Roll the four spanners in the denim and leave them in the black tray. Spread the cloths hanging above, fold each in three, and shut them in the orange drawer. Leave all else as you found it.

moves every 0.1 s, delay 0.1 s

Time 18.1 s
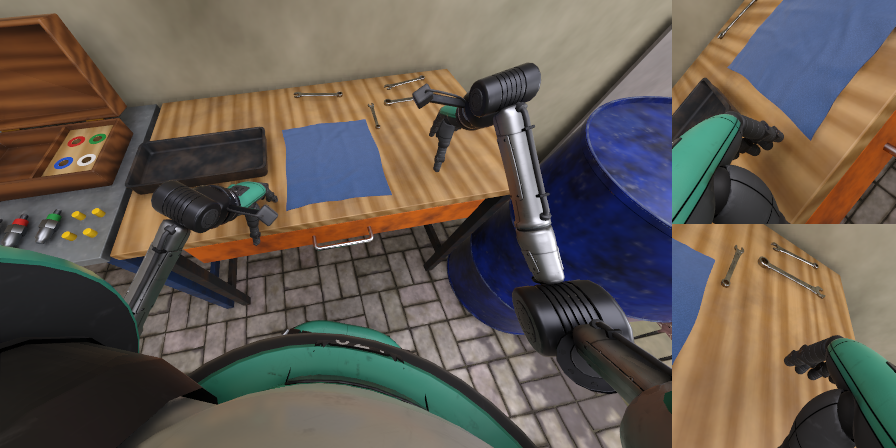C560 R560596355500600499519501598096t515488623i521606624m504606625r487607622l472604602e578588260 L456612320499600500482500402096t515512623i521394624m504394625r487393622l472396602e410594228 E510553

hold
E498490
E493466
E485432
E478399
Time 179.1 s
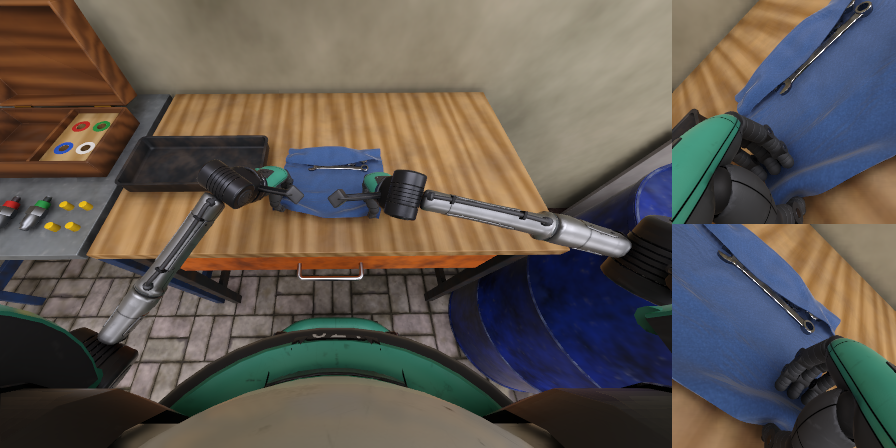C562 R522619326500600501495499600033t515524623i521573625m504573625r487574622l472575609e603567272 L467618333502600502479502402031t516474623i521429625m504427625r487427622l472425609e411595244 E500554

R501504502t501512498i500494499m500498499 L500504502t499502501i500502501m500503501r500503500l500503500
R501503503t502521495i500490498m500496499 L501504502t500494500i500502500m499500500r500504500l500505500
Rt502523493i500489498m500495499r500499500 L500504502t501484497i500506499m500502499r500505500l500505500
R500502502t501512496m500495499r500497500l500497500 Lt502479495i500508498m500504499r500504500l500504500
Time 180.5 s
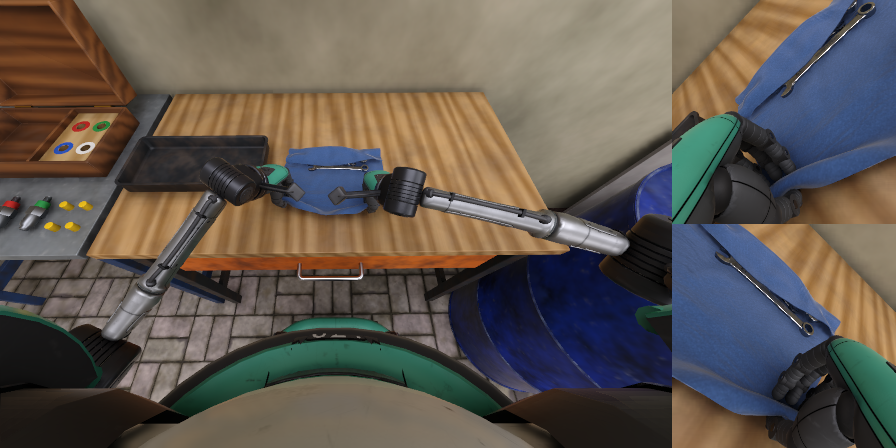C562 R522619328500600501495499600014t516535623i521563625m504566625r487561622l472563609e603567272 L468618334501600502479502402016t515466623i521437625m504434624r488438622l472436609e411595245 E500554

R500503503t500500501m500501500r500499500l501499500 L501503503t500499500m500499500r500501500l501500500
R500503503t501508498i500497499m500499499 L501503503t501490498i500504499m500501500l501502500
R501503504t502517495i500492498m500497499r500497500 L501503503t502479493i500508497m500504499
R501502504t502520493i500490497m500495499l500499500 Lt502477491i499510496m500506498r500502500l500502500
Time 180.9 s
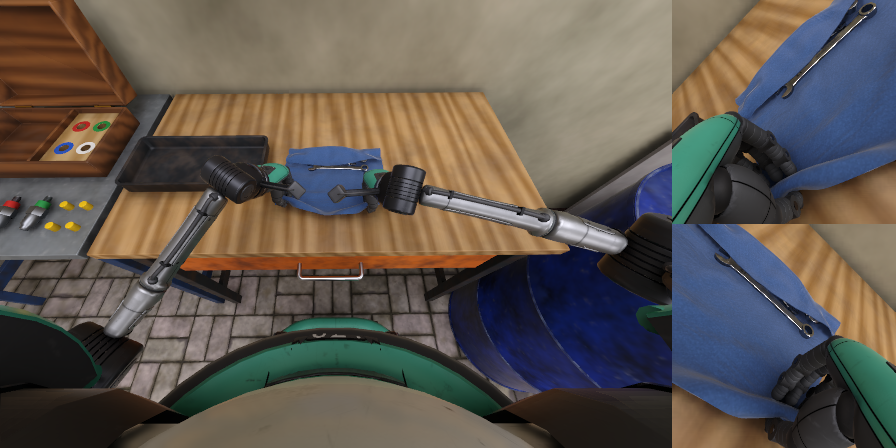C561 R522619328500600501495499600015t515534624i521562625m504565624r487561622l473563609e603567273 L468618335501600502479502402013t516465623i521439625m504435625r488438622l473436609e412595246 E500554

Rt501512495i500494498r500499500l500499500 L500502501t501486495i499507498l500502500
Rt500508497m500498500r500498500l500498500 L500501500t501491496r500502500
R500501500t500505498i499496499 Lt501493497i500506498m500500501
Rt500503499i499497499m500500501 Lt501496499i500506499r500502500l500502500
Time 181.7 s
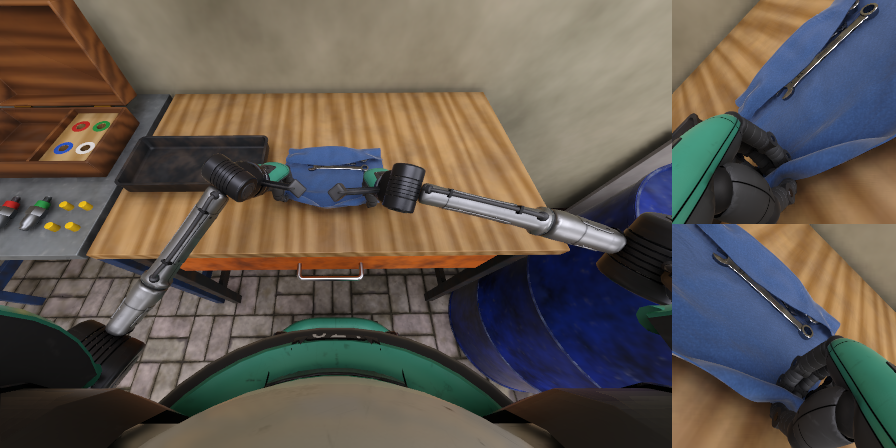C562 R522619329501600501495499600000t516545621i521558624m504560624r487558622l473560609e603567273 L468618335501600502479502402000t515454621i521441624m504442623r488442622l473441609e412595246 E500554

Rt503522488i499485494r500499500l500499500 Lr500501500l500501500
Ri500484494m500494498r500498500l500498500 Lt504479489i500517494m500504499r500502500l500501500
Rt503522488 Lm500505499l500502500
Lt504478488
Rr500499500l500499500 Li498518493m501505498r500501500
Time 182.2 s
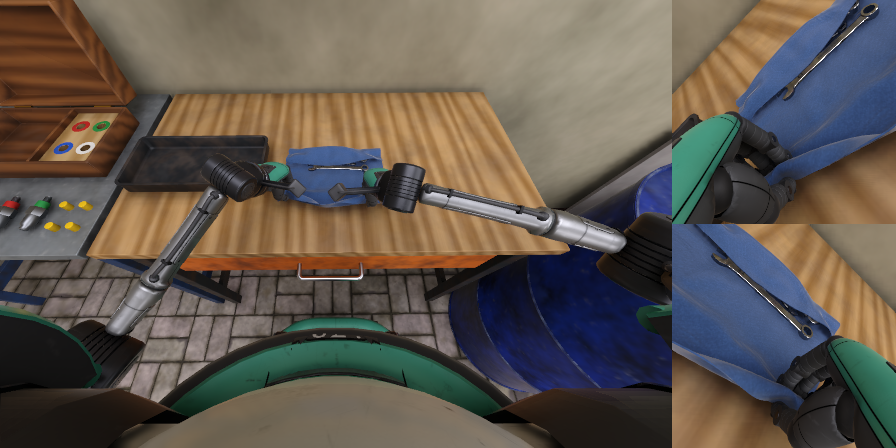C562 R522619329500600501495499600000t516546621i522558625m504558624r487556622l472558609e603567273 L468618335501600502479502402000t515453621i523442625m504443624r488445622l472443609e412595246 E500554

Rt503523489i498483494 Lr500501500l500501500
R500499500t503523488 L500499500t504478488m501506497
R500495501m501494497r500499500 L501496500499500501500r500501500
R501490502t504524487i499482492m501493497r500498500l500499500 L501491502
R501486502499500501500 L501486503499499501500
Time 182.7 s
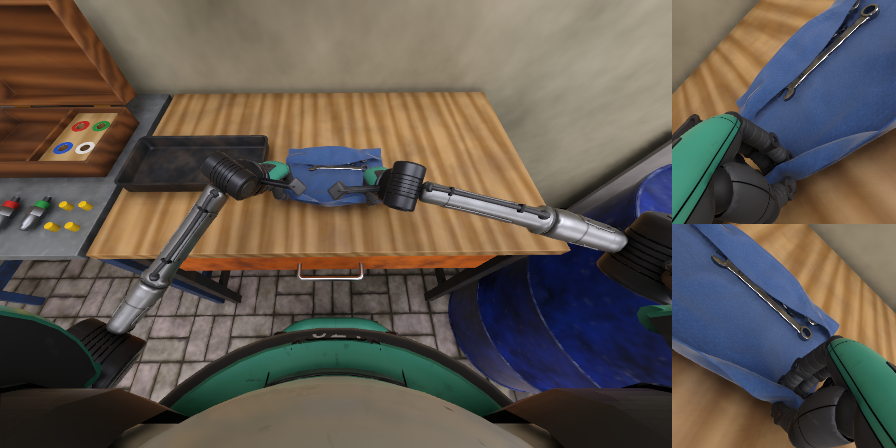C562 R522617329501600500495500600000t515546621i520558625m504558624r487555622l472557609e603567273 L468617335501600501479501402000t515453621i523442625m504443624r488446622l472444609e412595246 E500554

R501484503 L501484504
R501483505 L501484504499499501500
R501484506499499500500 L501484505499499501500
R501485507 L501485506498499501500
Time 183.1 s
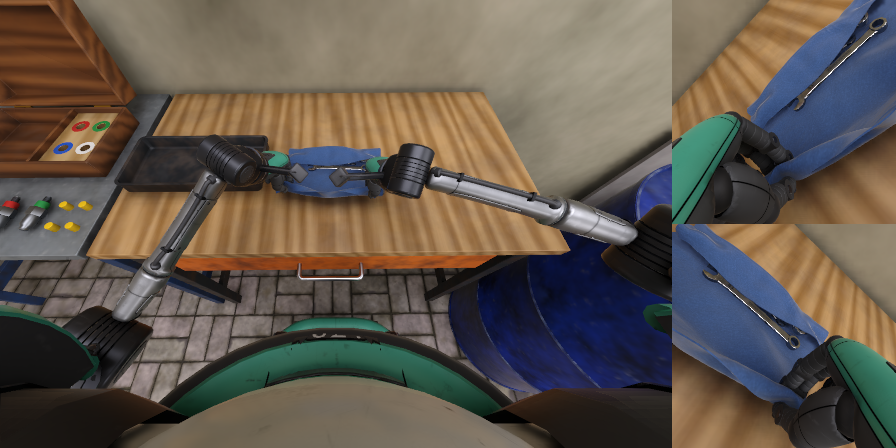C562 R522611331500600500495500600000t514546621i519559625m504558624r487553622l472556609e603565274 L468611337499600500480500402000t515453621i523442625m505443624r488446622l472444609e414594251 E500554

R502486508498499500500 L501487507498499500500
R502486509498499500500 L501488508498499500500
R502486511498499500500 L501488509498499501500
R501486512497499500500 L501488510497499501500
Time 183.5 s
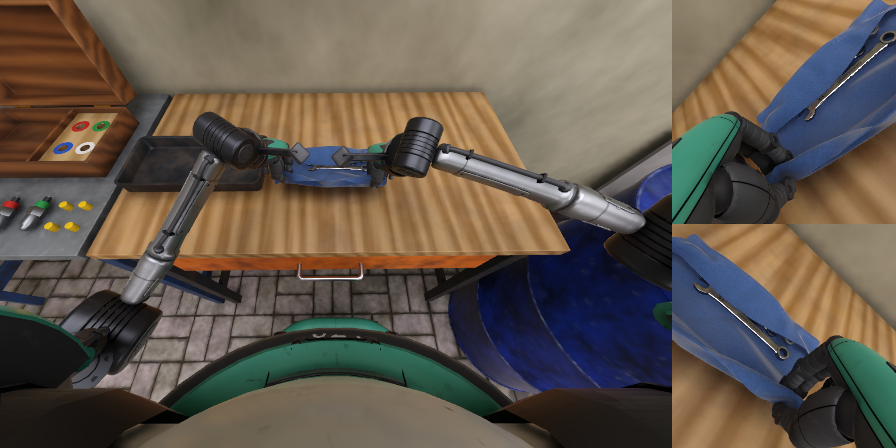C562 R523605334500600497493503600000t514546621i519559625m504558624r487553622l472556609e603562276 L469605340499600497482497402000t515453621i523442625m505443624r488446622l472444609e416593257 E500554

R502487513 L501489511497499500500
R502487514498499499500e497491508 L501490512498499500500
R502489514498499499500 L501491511498499501500
R502490514498499500500 L501492510
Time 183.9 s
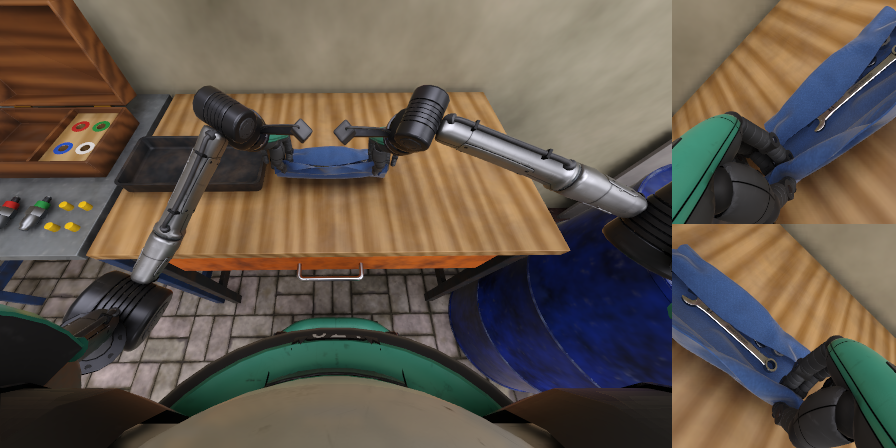C562 R523600340500600493492507599000t514546621i519559625m504558624r487553622l472556609e602560279 L470601344498600493483493402000t515453621i523442625m505443624r488446622l472444609e419592264 E500554

R502493511 L501495509499499500500
R502495509499500500500 L501496507499499500500
R501497505 L500497504
hold
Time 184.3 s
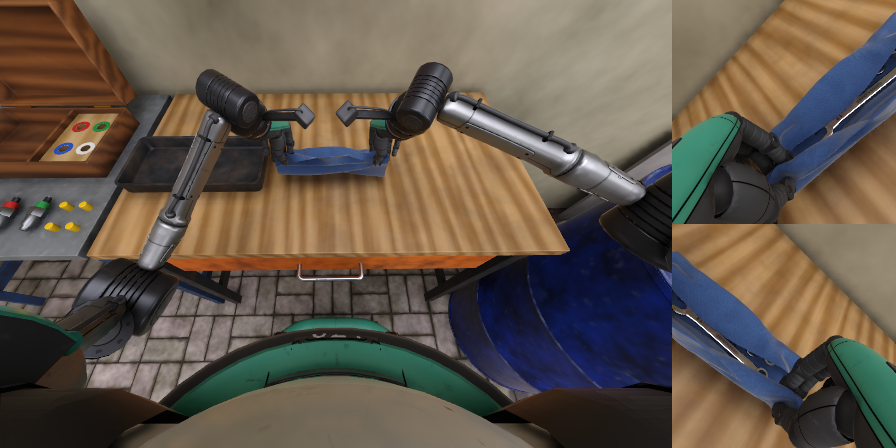C562 R524598344500600491491509599000t514546621i519559625m504558624r487553622l472556609e600558281 L470599348498600491484491402000t515453621i523442625m505443624r488446622l472444609e422590268 E500554

hold
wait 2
R501498503 L500499502
R501497506 L501499505
R500495510499500500500 L501498508499500500500
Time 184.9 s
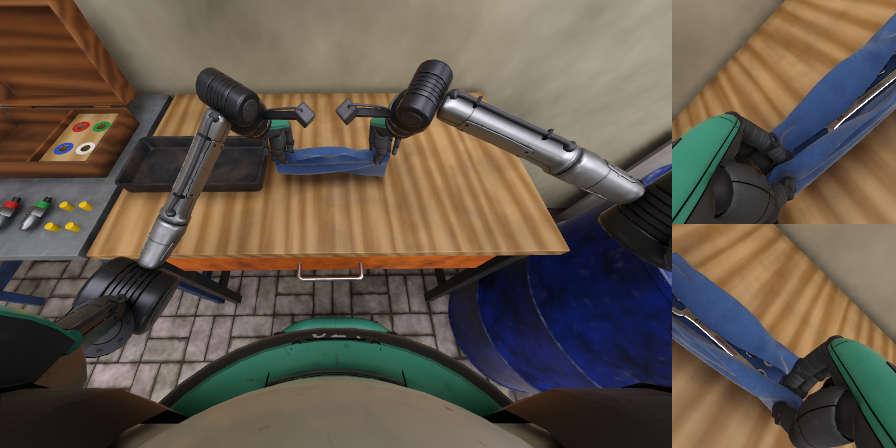C562 R524597345500600491491509599000t514546621i519559625m504558624r487553622l472556609e600558282 L470599348498600491485491402000t515453621i523442625m505443624r488446622l472444609e422590269 E500554

R500494512 L501497510499499500500
R500494514 L501497511499499500500
R501494515499499499500 L502498512
R501495515 L502498512499499500500
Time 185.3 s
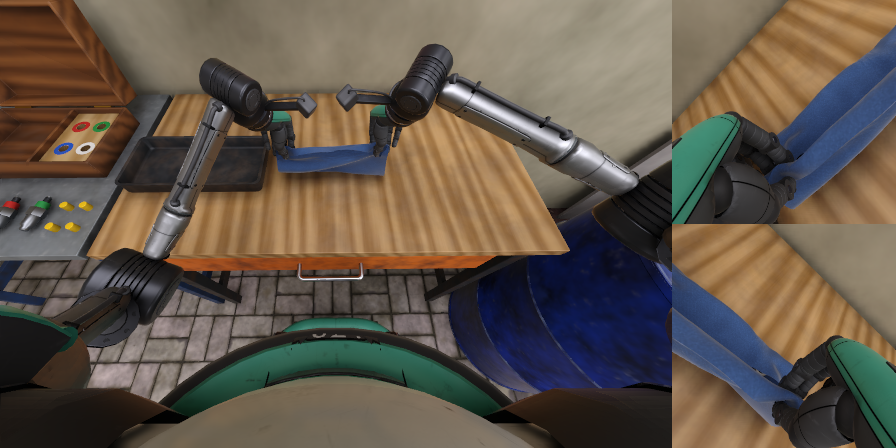C562 R524595349500599490491510599000t514546621i519559625m504558624r487553622l472556609e598557284 L470598352498599490485490402000t515453621i523442625m505443624r488446622l472444609e424588272 E500554

R501496515 L501499512
R501498515 L501500512499499500500
R501498516499500500500 L501500512
R500499515 L501500512
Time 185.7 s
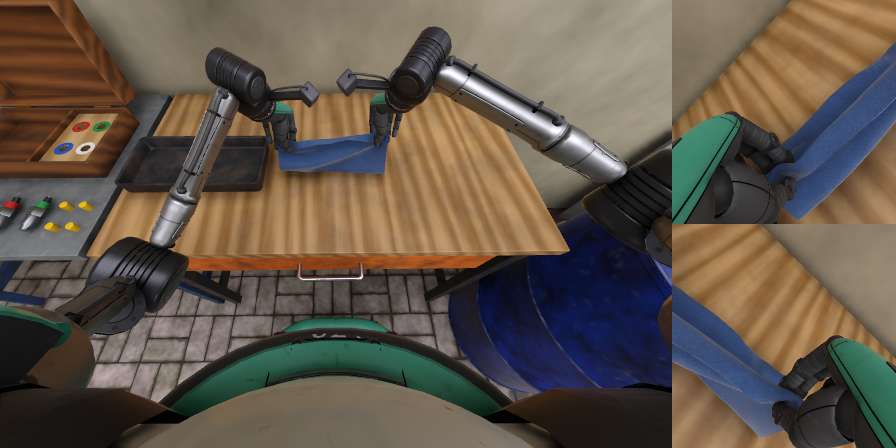C562 R525594356501599489491511599000t514546621i519559625m504558624r487553622l472556609e595556287 L471598357498599488487488402000t515453621i523442625m505443624r488446622l472444609e426586276 E500554

R501501515 L501501512500500500500
R501503515 L501502512499499500500
R501504516 L502503512
R501506516 L501504512
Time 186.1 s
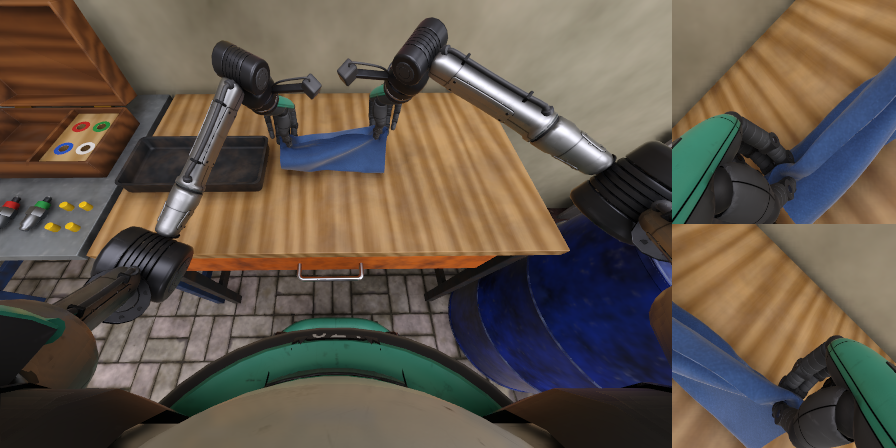C562 R525594362501599487490513599000t514546621i519559625m504558624r487553622l472556609e591555289 L472598362498599487487487402000t515453621i523442625m505443624r488446622l472444609e429584280 E500554

R501508515500500500500e492497506 L501506511
R502509514 L501506511
R501508514500500500500 L501506511500499500500
R501509512 L501507510
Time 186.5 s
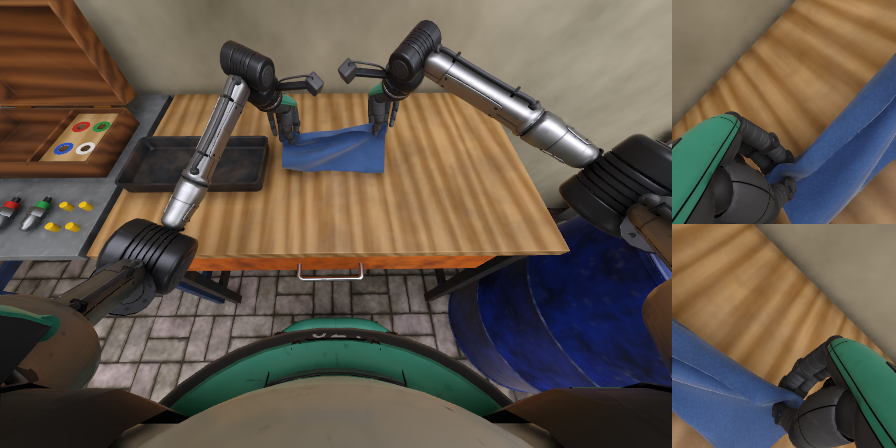C562 R526598369501599487490513599000t514546621i519559625m504558624r487553622l472556609e588555291 L472600367498599487487487402000t515453621i523442625m505443624r488446622l472444609e431582282 E500554

R501509511 L501507509
R501510510500501499500 L500507508500500500500
R501511509 L500507507
R501512509500500500500 L501508507
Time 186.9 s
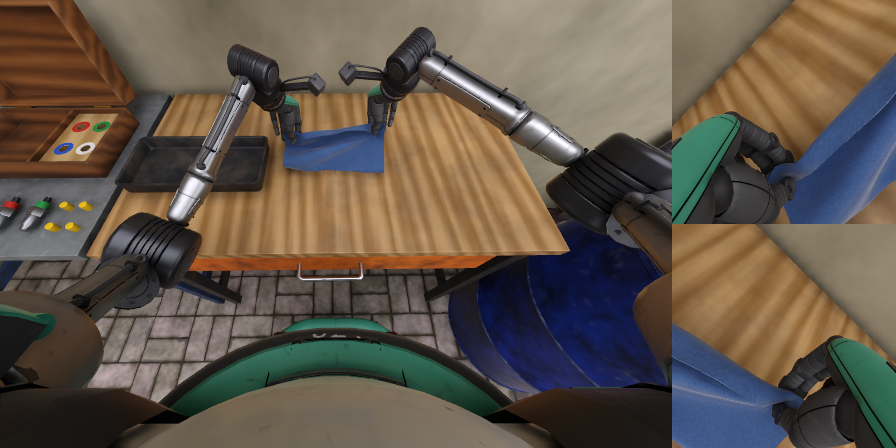C562 R526602374501599486491514599000t514546621i519559625m504558624r487553622l472556609e584556293 L473603371498599486488486402000t515453621i523442625m505443624r488446622l472444609e432581284 E500554

R502513509 L501509507
R501513508 L501510507
R501514507 L500510506e497497503
R501514506 L500510505e494496503
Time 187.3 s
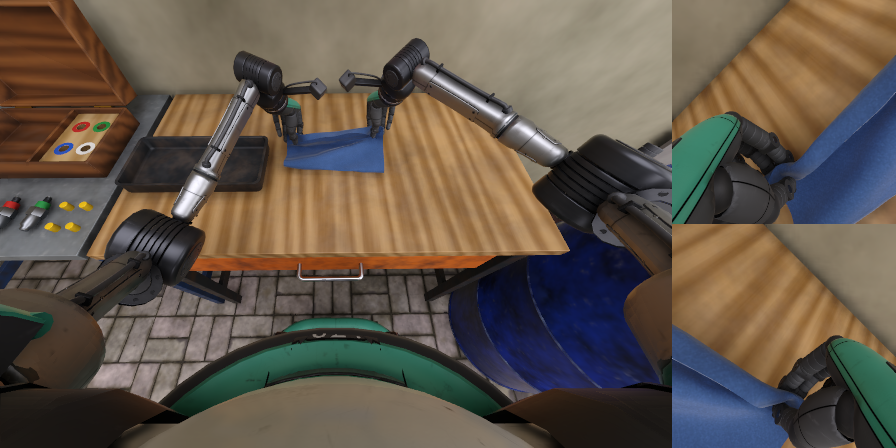C562 R526607377501599486491514599000t514546621i519559625m504558624r487553622l472556609e581557294 L473607374498599486488486402000t515453621i523442625m505443624r488446622l472444609e434580284 E500554

R500513505 L499509504e494496502
R500510503 L500507502
R501508502 L500506501
hold
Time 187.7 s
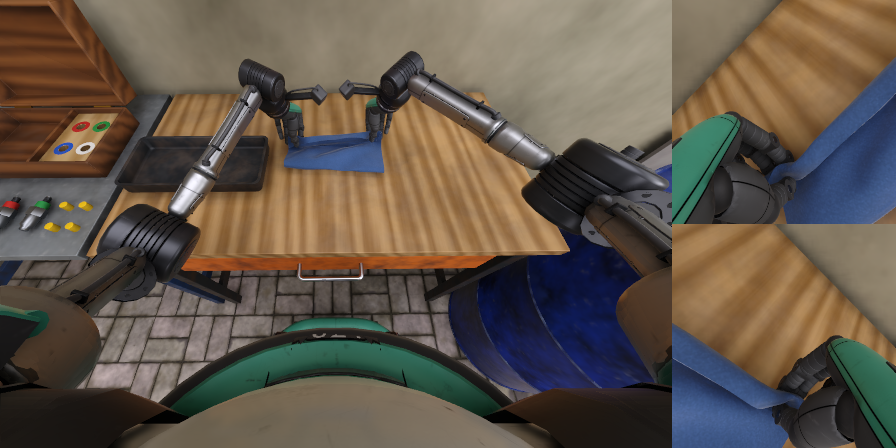C562 R526613380501599486491514599000t514546621i519559625m504558624r487553622l472556609e579558294 L473611376498599486488486402000t515453621i523442625m505443624r488446622l472444609e432579285 E500554

L500501500
hold
R500500500
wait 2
R500501501501500500500 L500501502
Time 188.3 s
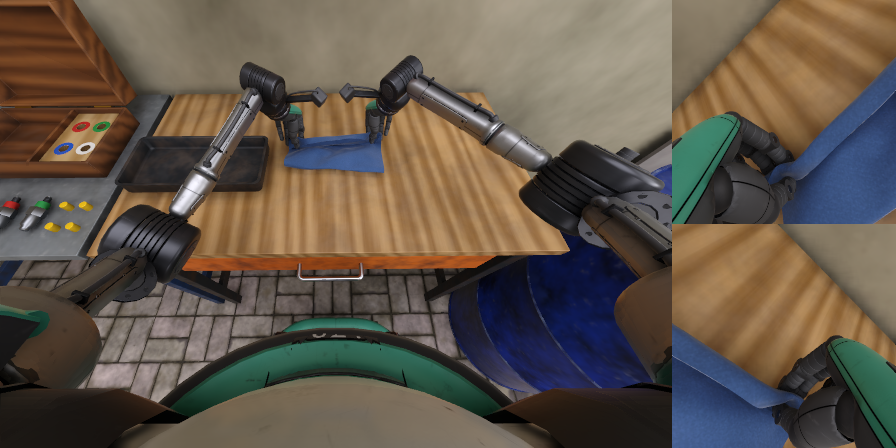C562 R526614380501599486491514599000t514546621i519559625m504558624r487553622l472556609e578559294 L473612376499599486488486402000t515453621i523442625m505443624r488446622l472444609e432579285 E500554

R500502503502500500500 L500502504502500500500
R500503504502500500500 L500502505
R500503504503500500500 L500503504502500500500
R500503503 L500502503502500500500
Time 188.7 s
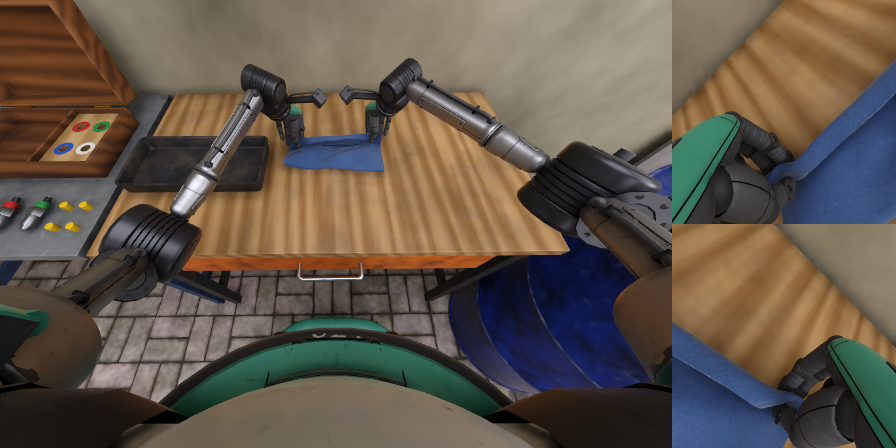C562 R526615381501599488491512599000t514546621i519559625m504558624r487553622l472556609e578559294 L473613378499599488488488401000t515453621i523442625m505443624r488446622l472444609e432579286 E500554

R500501501
hold
hold
R500499501501500500500 L500500501501500500500
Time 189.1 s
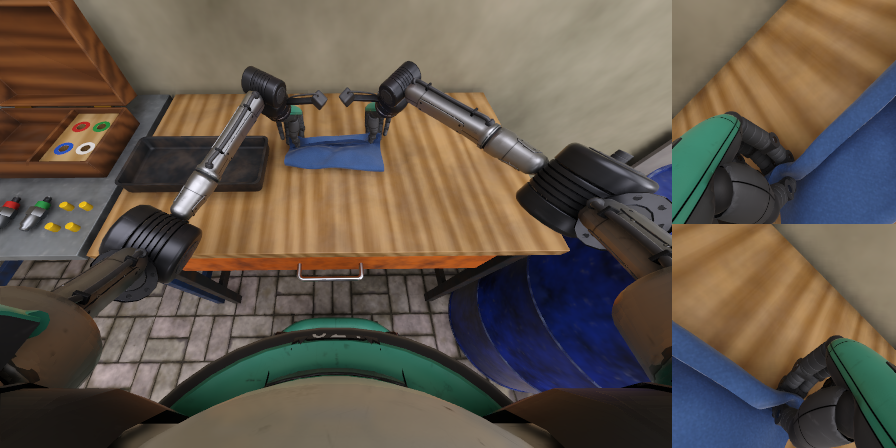C562 R526616382501599490491510599000t514546621i519559625m504558624r487553622l472556609e578560294 L473613379499599490488489401000t515453621i523442625m505443624r488446622l472444609e432579285 E500554

R500500503502500500500t504518491i501485494m500496498r500503500l500502500 L500500502502500500500t503483492i497513495m500504499r500498500l500498500
R500500504502500500500t502500499i502497498m500503500r500508500l500507500 L500500503502500500500t501501499i498502498m500496500r500492500l500492500
R500500504502500500500t501482503i502508500m500510501r500510500l501510500 L500499504502500500500t500518503i498491500m500490501r500487500l500490500
R500500505503500500500t500478503i501510500m500510501r500512500l500509500 L500500506503500500500t500523503i499489500m500489501r500491499l500488500
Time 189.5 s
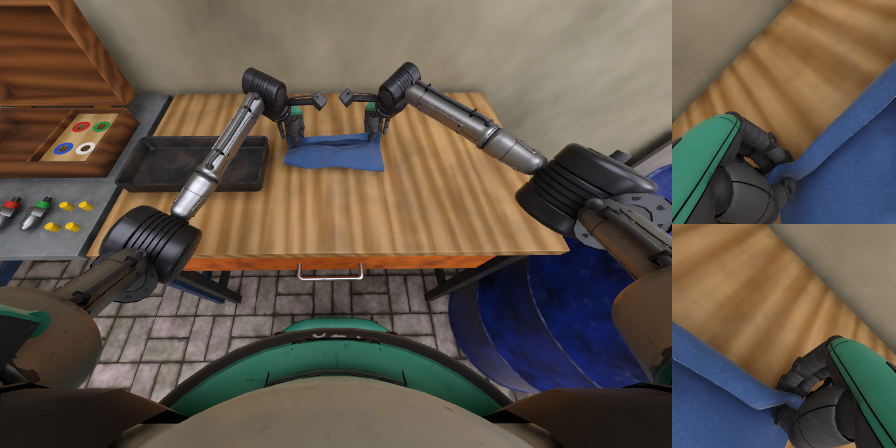C562 R526616383501600492491508599000t515545621i520559625m504560624r487559622l472561609e578560294 L473614380499600492488492401000t515454621i522441625m504440624r488441622l472439609e432579285 E500554

R500500506503500500500t499479503i501511501m500508501r500509500l500508500 L500500506503500500500t500521503i499489501m500492501r500492500l500491500
R500501508503500500500t500491501i500505501l500506500 L500501508503500500500t500510501i500495500
R500501509503500500500t500498500i500501500m500501500 L500502510t500502500i500499500
R500502510r500501500 L500503510502500500500t500499500
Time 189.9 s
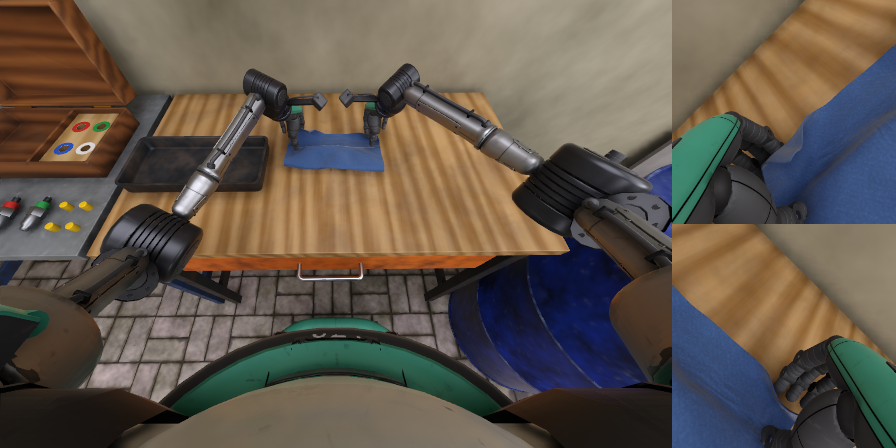C562 R526616386501600496491504600032t515523625i521570626m504570625r487569622l473571609e577560294 L473614383499600496488496401031t515477624i521430625m504431625r488431622l472428609e433579286 E500554

R500503511502500500500 L500502511503500500500
R500502511503500500500 L500502511503500500500
R501502511503500500500 L500502511503500500500
R500501511503500500500 L500501511503500500500
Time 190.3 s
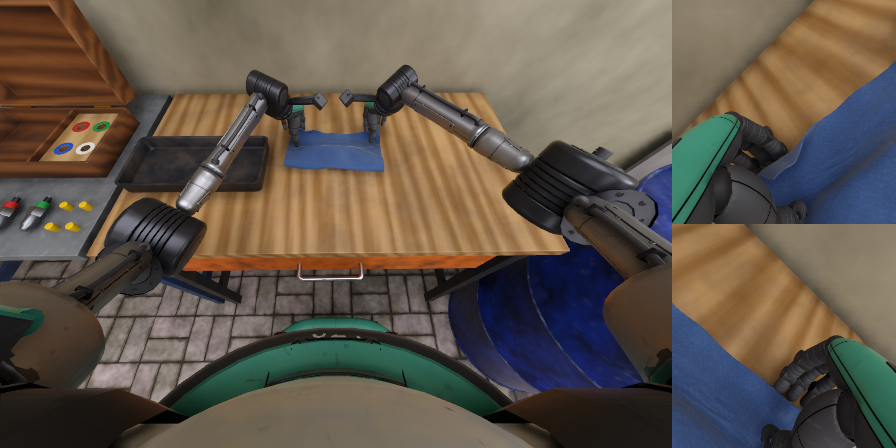C562 R527617391501600499491501600030t515524624i521569625m504570625r487570622l473571609e574560295 L473615388499600499488499401030t515476624i521430625m504431625r488431622l472428609e435578287 E500554

R500500511503500500500 L500500511503500500500
R500498511503500500500 L500498511
R500496510503500500500 L500496510503499500500
R500492509 L500492509
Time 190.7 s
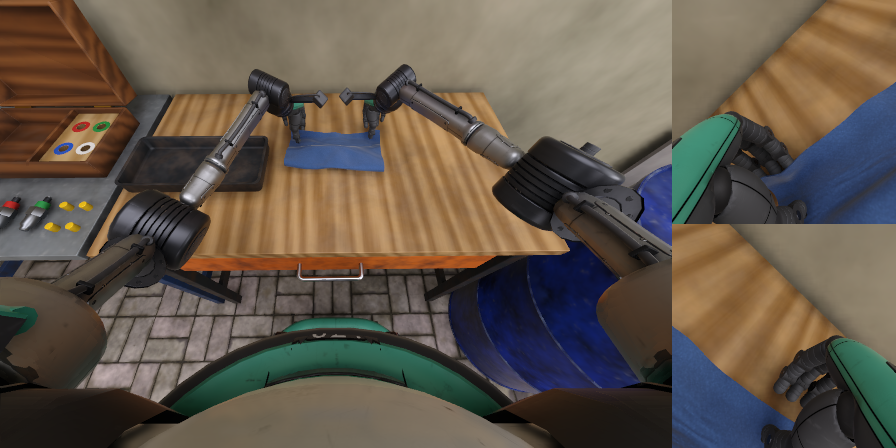C562 R527617396501600503491497600030t515524624i521569625m504570625r487570622l473571609e570559296 L473615393499600502488502401030t515476624i521430625m504431625r488431622l472428609e437576289 E500554

R500488507502500500500 L500489507503500500500
R500484505503500500500 L500485505503500500500
R500483502503500500500 L500482502503500500500
R500482500503500500500 L500481501502500500500
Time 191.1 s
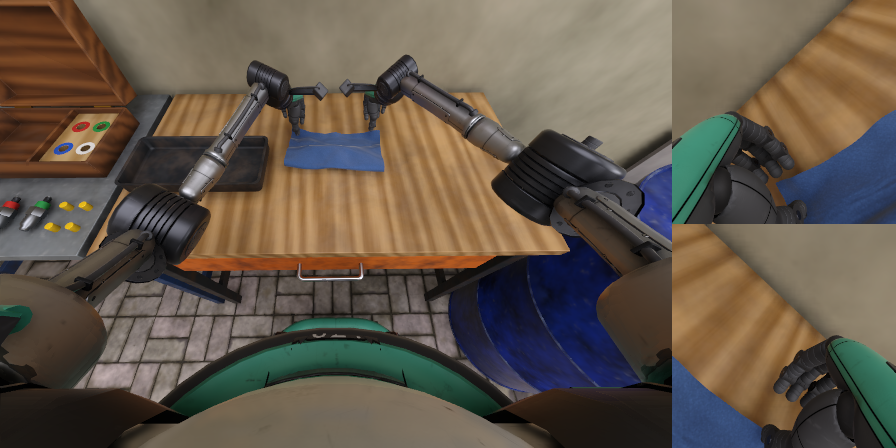C562 R527612399501600507491493599030t515524624i521569625m504570625r487570622l473571609e569558297 L473610395499600506489506401030t515475624i521430625m504431625r488431622l472428609e437574291 E500554

R500483500e508493501 L500483500502500500500
R500489500501500500500 L500490500
hold
hold
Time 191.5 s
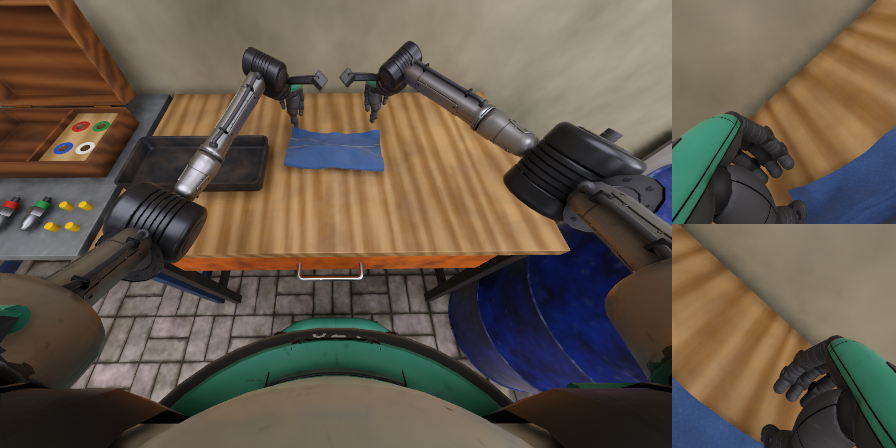C562 R527606399501600509491491599030t515524624i521569625m504570625r487570622l473571609e572555298 L473604396499600509489509401030t515475624i521430625m504431625r488431622l472428609e436573291 E500554

hold
R500499497t500497500i500503500m500503500r500504500l500504500 L501498497t500504500i500497500m500497500r500496500l500497500e495499499
R499498494t500491500i500509500m500509500r500509500l500510500 L501497494500501499500t500509500i500491500m500491500r500491500l500491500e491500498
R499497490500500501500t500486500i500514500m500514500r500512500l500514500 L501496491500501498500t500514500i500486500m500486500r500486500l501488500e491503496
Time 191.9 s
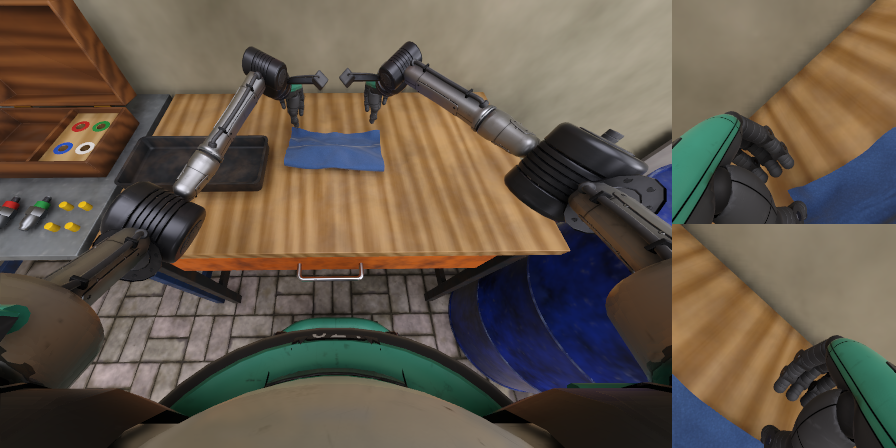C562 R526606398501600509491491599034t515523624i521571625m504572625r487572622l473574610e572555297 L474604395499600509489509401034t515478624i521428625m504429625r488428622l472426609e436573291 E500554

R498496488499500502500t500483500i500516500m500516500r500514500l501512500 L502497489499501498500t500517500i500484500m500484500r500484500l501488500
R498495487499499503500t500482500i500517500m500517500r500516500l501511498 L503496488499500498500t500518500i500483500m500483500r500484500l500484497
R498495486498499503500t500483500i500515500m500517500r500518500l500512496 L504497487499500498500t500517500i500485500m500483500r500483499l499485495
R498497485t500486500i500513500m500514500l499513494 L504497487499501497500t500513500i500487500m500486500r500486499l499488495
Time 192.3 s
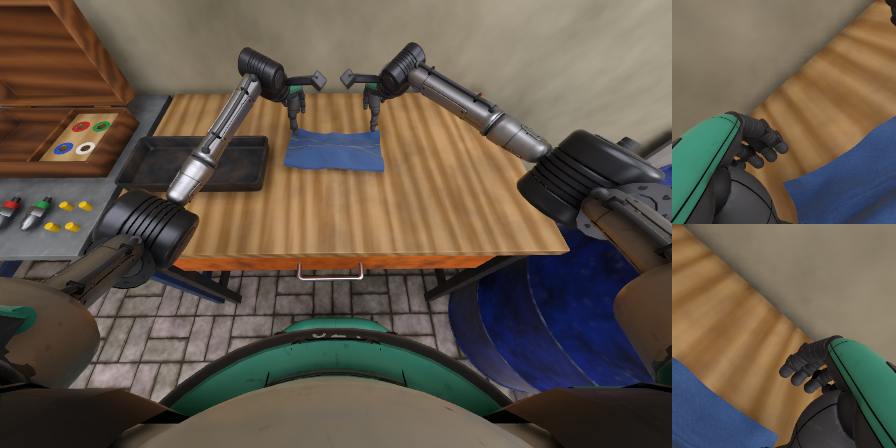C562 R526605394498600508490491599076t515501625i521593626m504593625r487592622l473591609e577557296 L475603391502600508488508401076t515499624i521407625m504408626r487408622l472407608e433575289 E500554

R498497485499500502500r500509499 L503497488499501497500t500508500
R498498485499499503500 L502498487498501497500l500496498
R498497485498499503500 L503498487
R498499485498499503500i500501500 L504499488499501498500t500501500
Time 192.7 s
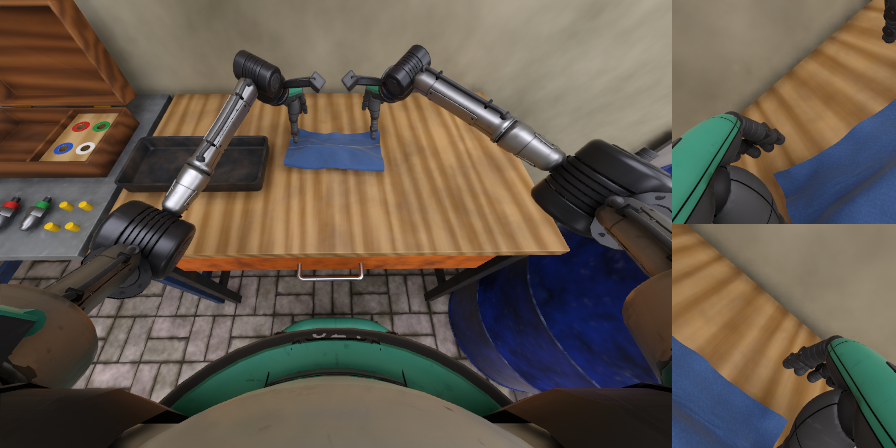C562 R525604387495600507490493599096t515491624i521602626m504603625r487603621l473600605e582558293 L476602385506600506487507401096t515509624i521398625m504397626r487397621l472398604e430578286 E500554

R497499485 L504499488499501497500
R498500485499500502500 L503500487
R497499485499499502500 L503499487499500498500
R498501483498499502500 L504500487499501498500
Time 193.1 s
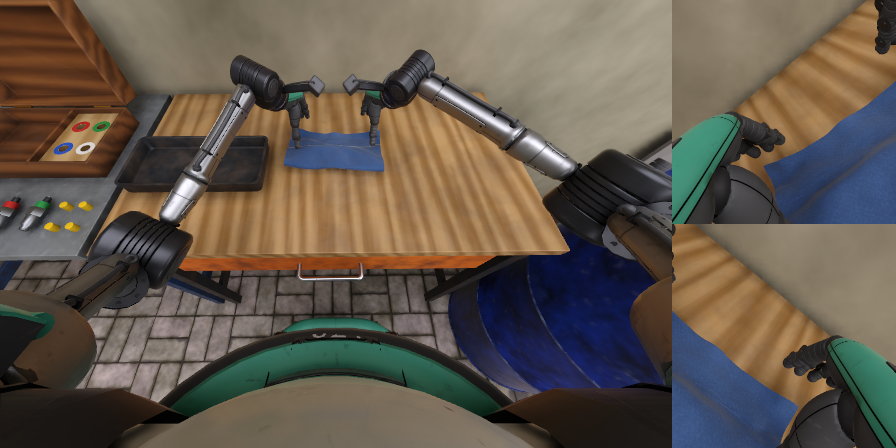C562 R523603381492600505489494599096t515491624i521603625m504604625r487604621l473600605e586559290 L477602380509599505486506401096t515510624i521398625m504397626r487397621l472398603e429580283 E500554

R497501482499499502500 L504501486499501498500
R498503481499500502500 L504503486499501498500
R497503481499499502500e511501493 L504503486
R498504483499499502500 L504504488499500498500
